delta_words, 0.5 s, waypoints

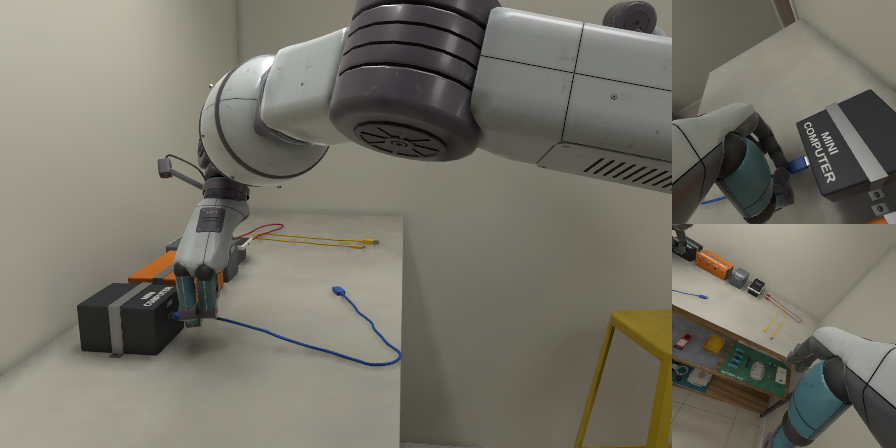R 480 64 1208, 0 100 0, -96 0 29, 119, tips 21 -14 152, 30 130 154, 6 130 155. L -186 301 729, -6 99 14, 0 -14 99, 0, tips 24 -48 133, 28 -66 135, 9 -56 80. Base. Camera 337, 0 22 98, 100 0 0

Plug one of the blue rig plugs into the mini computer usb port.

R right 0t500500500i500500500 L left 9 up 2 near 1 tipnear 1 tipright 1 open 1t501493497i501506497m500500499 B500500500
